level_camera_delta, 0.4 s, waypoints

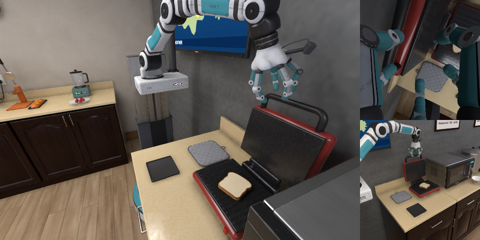R 305 169 514, 33 94 -4, -92 33 21, 80, tips 0 -48 146, 45 -15 146, 28 39 146, -28 39 147, -45 -15 147. Camera 1492, -2 45 89, 100 5 0

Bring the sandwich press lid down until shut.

R537503514505505500501t500500500i500499500m500500500r500500500l500500500
